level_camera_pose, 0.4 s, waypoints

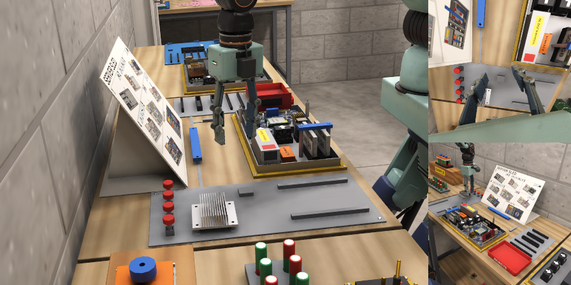R 22 390 956, -4 100 1, 88 3 48, 64. Base. Camera 511, -2 40 92, 100 6 0
R506597489496600501588503548064 B500500500

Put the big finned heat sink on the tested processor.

R494606453499600500599501511064
